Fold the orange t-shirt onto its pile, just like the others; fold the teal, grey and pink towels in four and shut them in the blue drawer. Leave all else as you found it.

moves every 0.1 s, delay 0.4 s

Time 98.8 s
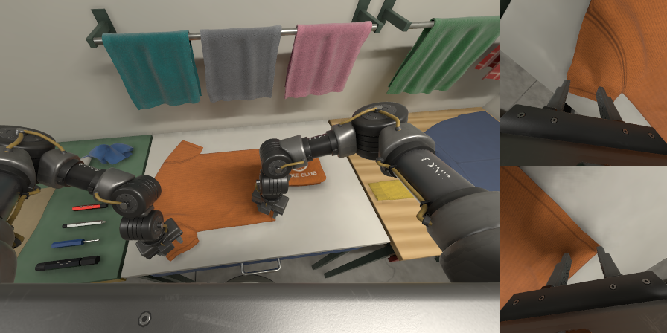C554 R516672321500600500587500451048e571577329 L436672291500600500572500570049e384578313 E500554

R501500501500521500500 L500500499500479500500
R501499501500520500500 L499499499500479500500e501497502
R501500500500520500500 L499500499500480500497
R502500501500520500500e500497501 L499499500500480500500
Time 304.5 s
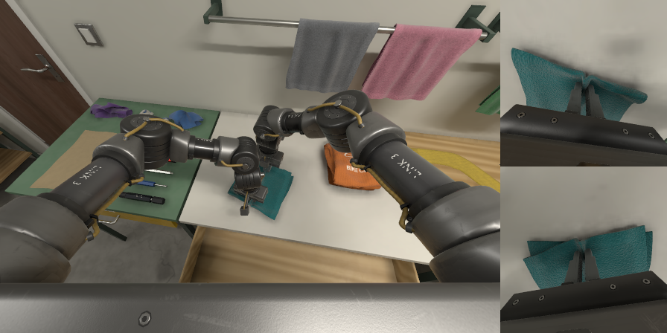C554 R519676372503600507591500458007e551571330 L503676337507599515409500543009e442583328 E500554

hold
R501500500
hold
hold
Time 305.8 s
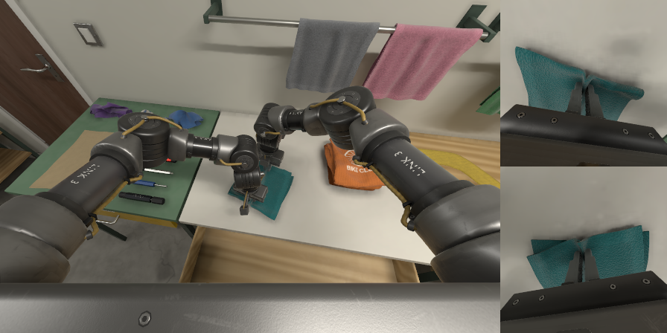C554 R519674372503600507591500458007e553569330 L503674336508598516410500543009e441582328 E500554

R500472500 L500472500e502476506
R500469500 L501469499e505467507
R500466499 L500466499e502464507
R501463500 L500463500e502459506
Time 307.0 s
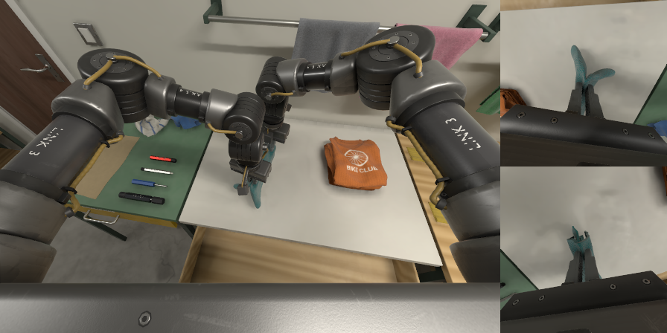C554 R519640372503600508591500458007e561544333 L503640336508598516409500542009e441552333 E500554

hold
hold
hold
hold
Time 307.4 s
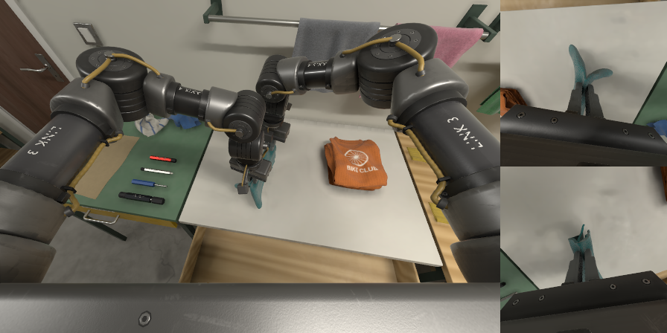C554 R519640371503600507591500458007e561544332 L503640336508599515409500542009e441552333 E500554

hold
hold
R500499500
hold
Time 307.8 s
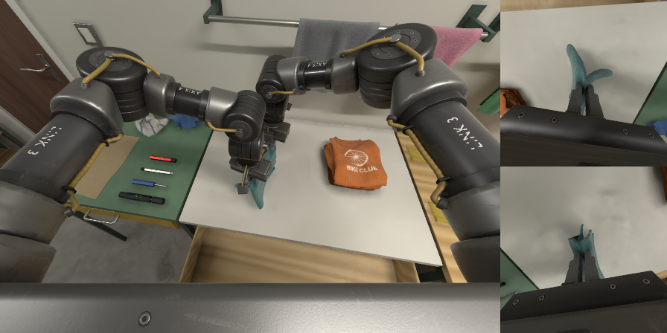C554 R519640371503600507591500458007e561544333 L503640336508598516409500542009e441552333 E500554

hold
hold
hold
hold
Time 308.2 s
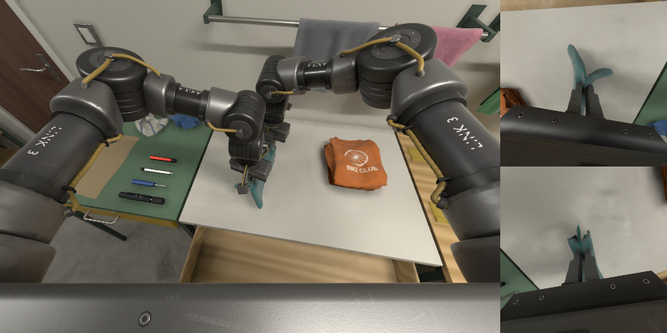C554 R519640371503600507591500458007e561544332 L503640336508598516409500542009e441552333 E500554

hold
hold
hold
hold
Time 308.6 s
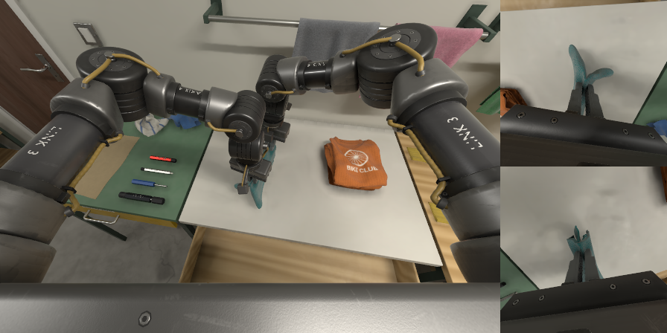C554 R519640371503600507591500458007e561544332 L503640336508598516409500542009e441552333 E500554

hold
hold
hold
hold
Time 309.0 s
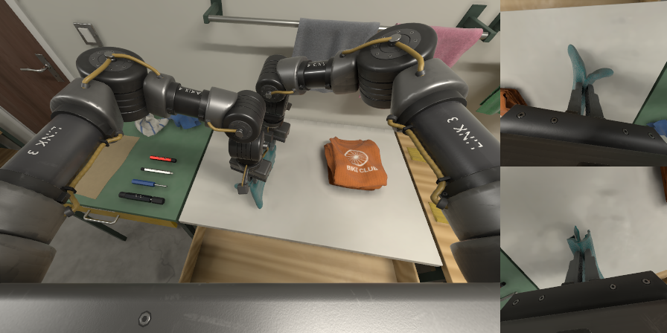C554 R519640371503600507591500458007e561544332 L503640336508598516409500542009e441552333 E500554

hold
hold
hold
hold
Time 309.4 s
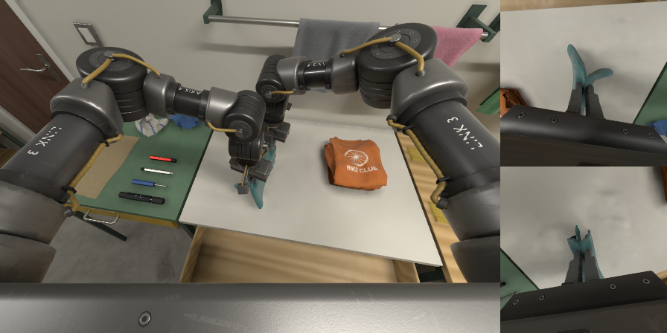C554 R519640371503600507591500458007e561544332 L503640336508598516409500542009e441552333 E500554

hold
hold
hold
hold
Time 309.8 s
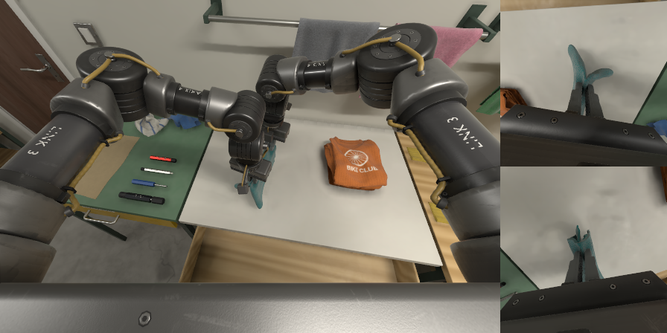C554 R519640371503600507591500458007e561544332 L503640336508598516409500542009e441552333 E500554

hold
hold
hold
hold
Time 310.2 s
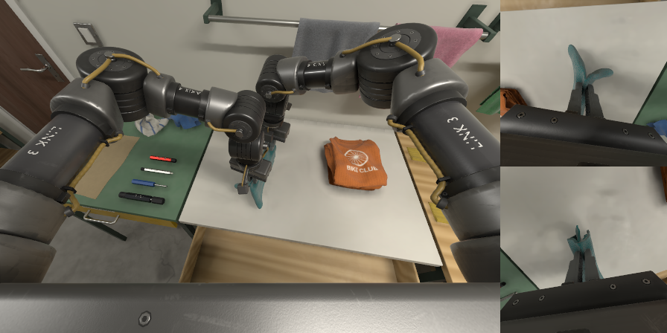C554 R519640371503600507591500458007e561544332 L503640336508598516409500542009e441552333 E500554

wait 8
R501500490500506500500 L494499495500506501500
R503500480499512501500 L488500490500512501500
R504500473499516501500e516497500 L484500487500515500500
R504499472499516501500e516498500 L484500486499515500500
R502499472499515501500 L484499486499516500500
R502500472499516501500 L485500486500516501500
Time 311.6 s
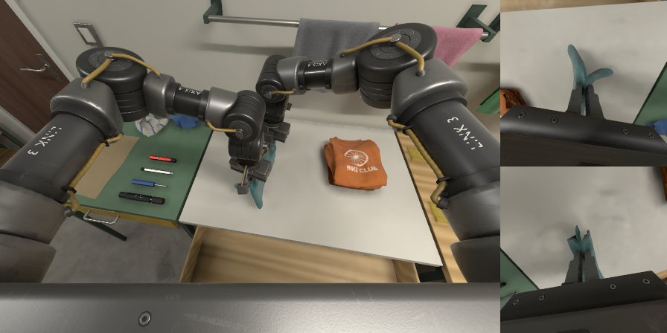C554 R519640370504600507590500456007e561544332 L502640336508599515410500545008e441552333 E500554

R502501472499516501500 L486501486500516501500
R501500471499516501500 L486500486500516501500
R500500471498515501500e508498500 L486500485499516500500
R498500471498516501500e502492499 L485500484499516500500
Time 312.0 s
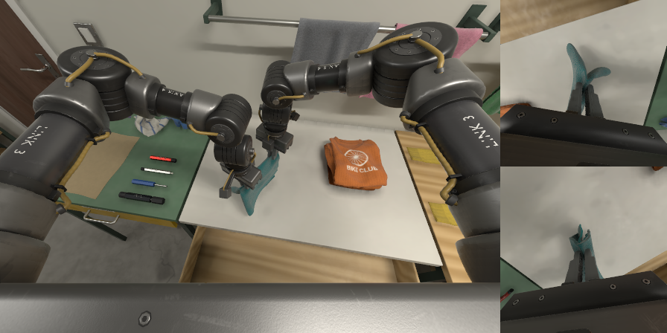C554 R521640361504600505580500440007e568544333 L497640331510599513420500560008e433551333 E500554

R497500470498516501500 L485501484499516500500
R497501469499516501500 L486501484500516501500
R496499470500514501500 L487499484500514501500e490496500
R495501469500512502500 L487501483500512501500e493496500
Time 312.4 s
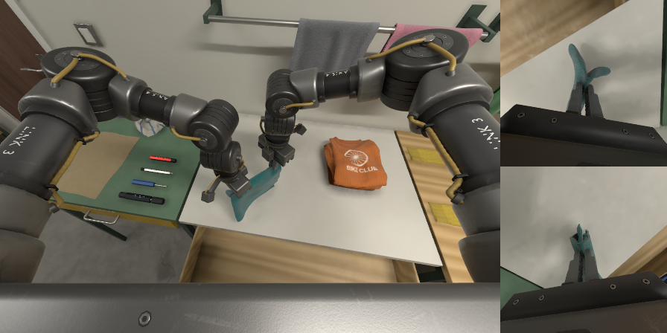C554 R521640348503600503564501423006e572546332 L490641325513599511437500577008e427552333 E500554

R493501466500511502500 L487501481501511501500e493498500
R492501465500511502500 L486501480501512501500
R491500464500511501500e488499501 L485501480501512502500
R491502463500511501500e481495500 L485503480500511502500
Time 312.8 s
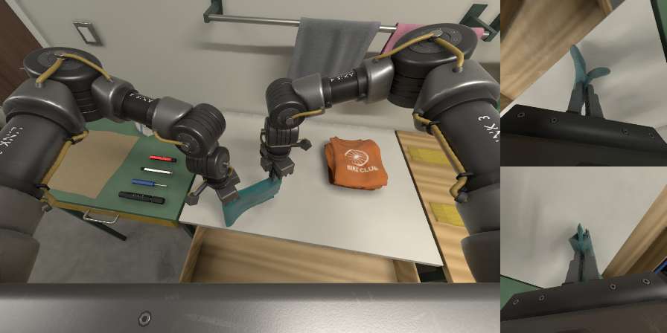C554 R520640337502600502546501411006e573544332 L485640319514599507454500589008e422551332 E500554

R491502463501512501500e477495500 L486502479501511502500
R491503463501512502500e477500500 L487502479501511501500e501497501
R490503464500511502500 L488502480501512501500e504491501
R490503466500511502500 L488503481500511501500e503494502
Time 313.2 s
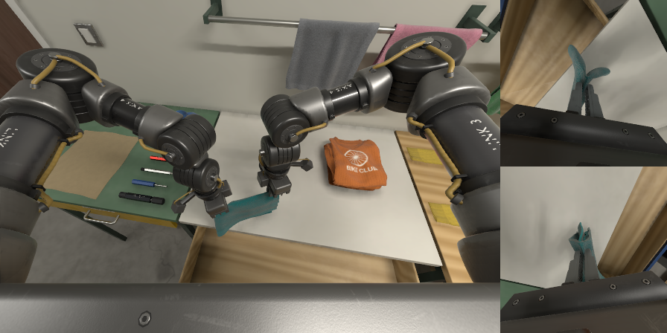C554 R517640325499600502534502406006e571546333 L480641312514599507467499594008e419552332 E500554

R491503468500511501500 L489504482500511502500
R491504470500512501500 L489504483500511502500
R492504474500511501500 L491504485501512501500e505502501
R493506477501511502500 L492506487501511501500e518479502
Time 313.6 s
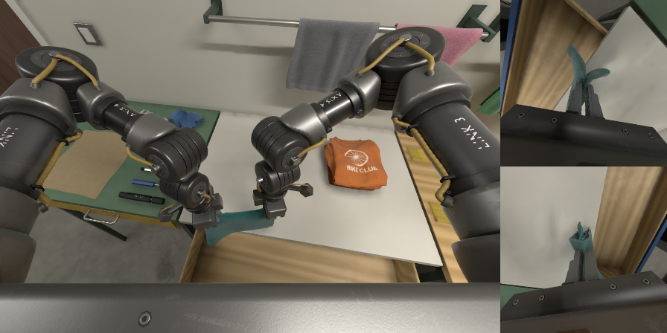C554 R513641309497600503518504402006e562545333 L474642304514599506483496598008e419551332 E500554

R494509480502509501500 L493509490502509501500e534462502
R495514482503507500500 L494513493503507501500e540469502
R496521485503505499500 L495520494503505500500e519506503
R495527487504505500500 L494527495504505500500e497540503
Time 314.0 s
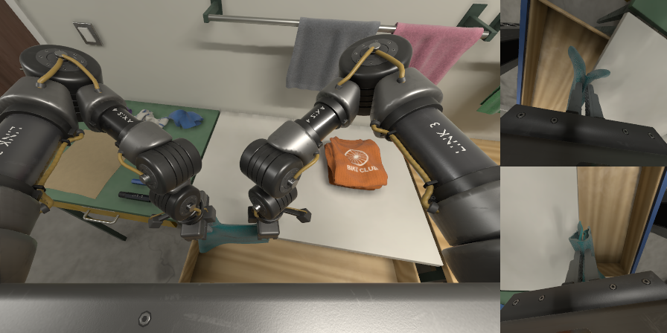C554 R509642297496600504502504400006e552548332 L470643297513599504498496600008e420551332 E500554

R494535488504505499500 L493536495504505500500e479565499
R494538490504505499500 L494539496504505499500e472569493
R495542491504505499500 L496542497504505500500e466573486
R497541492503505500500 L498542497504504500500
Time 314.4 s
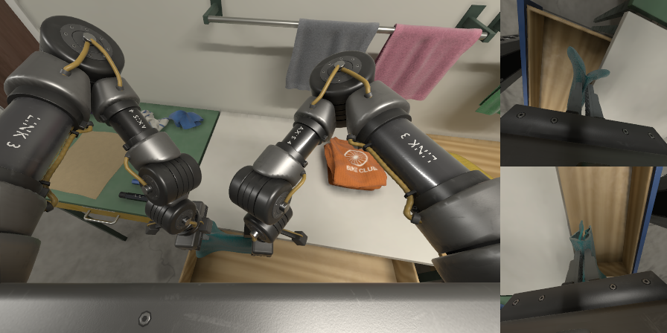C554 R506649290496600508492508401006e540554330 L467649294513599507508492599008e431544333 E500554

R499526496502503500500 L499527499
L499512500502501500500
R501501500
hold
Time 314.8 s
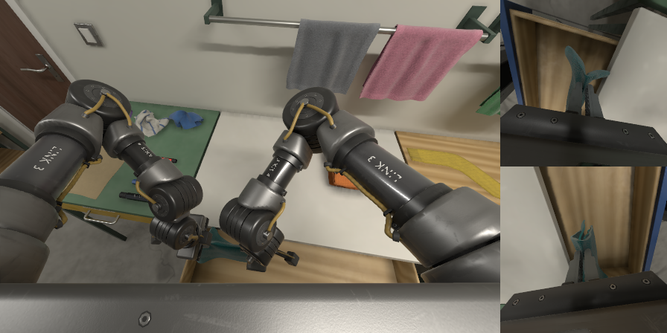C554 R505663285497599513486513402006e532568325 L466664291514598510515488598008e422570330 E500554

hold
hold
hold
hold
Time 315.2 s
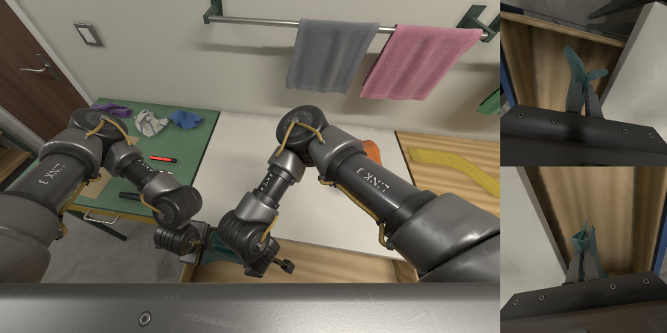C554 R504670285497599515483515402006e530575323 L466671291515598512517485597008e416579327 E500554

hold
hold
hold
hold
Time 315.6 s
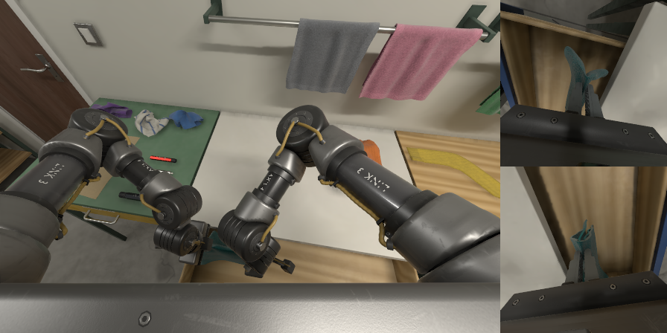C554 R504670285497599515484515402006e530575323 L466670291515598512517485597008e416579327 E500554

hold
hold
hold
hold
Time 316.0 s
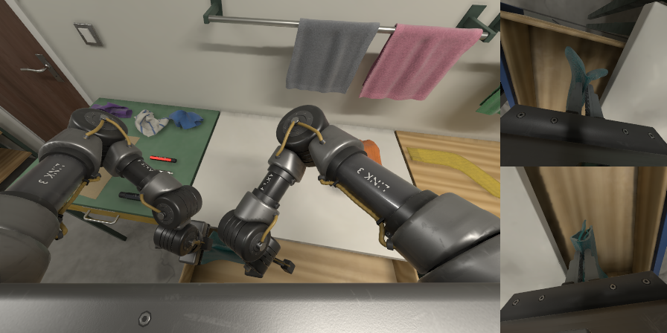C554 R504670285497599515484515402006e530575323 L466670291515598512517485597008e416579327 E500554

hold
hold
hold
hold
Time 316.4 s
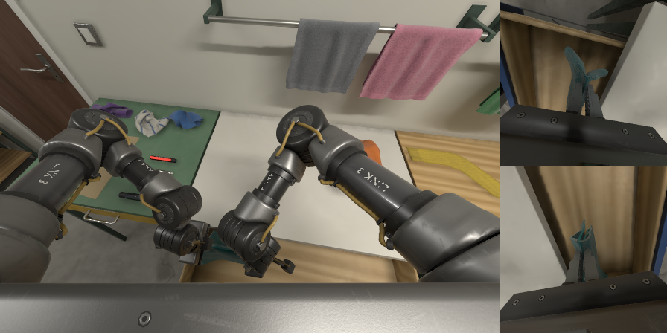C554 R504670285497599515484515402006e530575323 L466670291515598512517485597008e416579327 E500554

hold
hold
hold
hold
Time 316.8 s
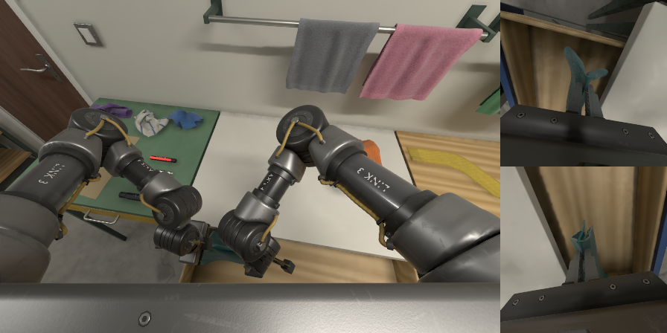C554 R504670285497599515484515402006e530575323 L466670291515598512517485597008e416579327 E500554

hold
hold
hold
hold
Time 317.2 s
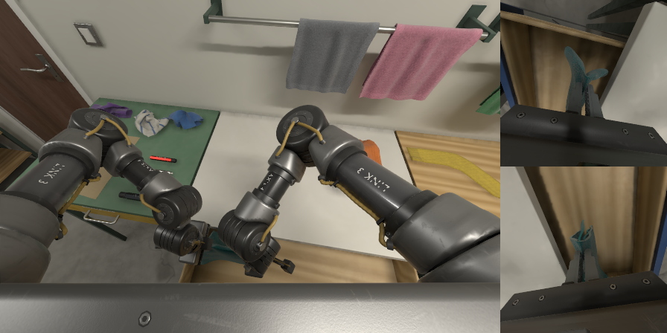C554 R504670285497599515484515402006e530575323 L466670291515598512517485597008e416579327 E500554

R501506503503500499500 L500506504503501500500
R501512507506500499500 L500513507506501500500
R501516509507501499500 L500517509507500499500e488524487
R501515509508501499500 L501516509508500499500e481530484
R502515510508500499500 L501515510508500499500e479529483
R502515510508500498500 L501515510508500499500e481523485
R503514511506500499500e501516494 L502514512507500499500e481517486
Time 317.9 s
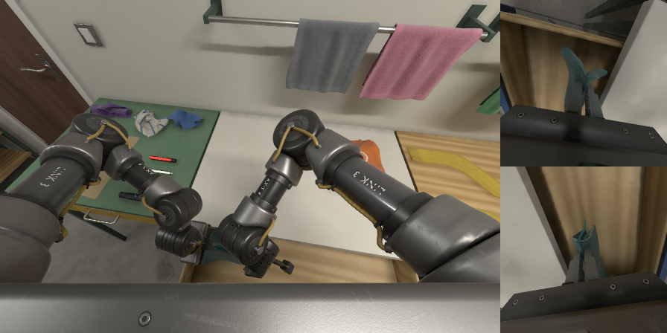C554 R504672286498598519484518403006e528577322 L466673292515598515517482597008e415582326 E500554

R503514513505500499500e509520496 L502514513506500499500e480513486
R504514514505500499500e512518498 L502513515506500499500e480511486
R503513514505500499500 L502513515506500499500e482509487
R502512512505500499500 L502512512505500499500
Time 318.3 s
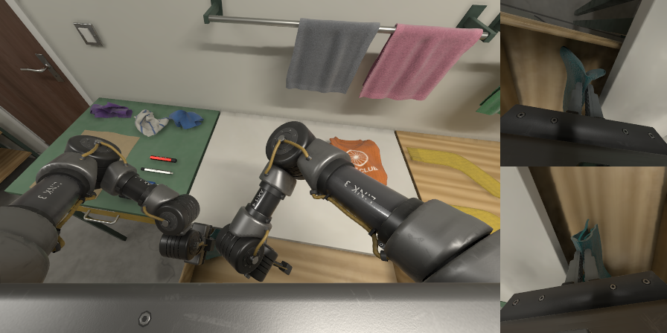C554 R505678290500596528484528405006e525581318 L467679296516596524517473595008e408592320 E500554

R501513508505500499500 L501513508505500499500
R500514502e503517493 L500513503
R500514497e510522493 L499514498e489513486
R500515491500501500500 L498514491e488517482
